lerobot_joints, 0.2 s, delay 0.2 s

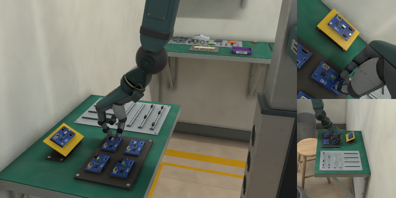R joints 94 57 112 -23 1, 41 -511 32, 2 5 -100, -8 -100 -5, 2, tips 15 33 125, 16 56 124, 6 44 74. Torso joints 755. Base. Camera 653 -259 427, -88 -22 -41, -24 97 0
{"j1.pos": 93.9, "j2.pos": 57.5, "j3.pos": 111.9, "j4.pos": -23.4, "j5.pos": 1.2, "grip.pos": 2, "thumb_x.pos": 14.7, "thumb_y.pos": 32.8, "thumb_z.pos": 124.7, "index_x.pos": 16.2, "index_y.pos": 56.4, "index_z.pos": 123.7, "middle_x.pos": 6.4, "middle_y.pos": 43.6, "middle_z.pos": 74.2, "t1.pos": 755.4, "forward.pos": 0.0, "left.pos": 0.0, "turn_left.pos": 0.0}

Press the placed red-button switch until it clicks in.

{"j1.pos": 93.7, "j2.pos": 58.8, "j3.pos": 111.2, "j4.pos": -22.8, "j5.pos": 1.2, "grip.pos": 8, "thumb_x.pos": 14.7, "thumb_y.pos": 32.1, "thumb_z.pos": 124.1, "index_x.pos": 14.2, "index_y.pos": 67.8, "index_z.pos": 127.9, "middle_x.pos": 6.4, "middle_y.pos": 43.6, "middle_z.pos": 74.3, "t1.pos": 754.4, "forward.pos": -0.1, "left.pos": 0.0, "turn_left.pos": 0.0}
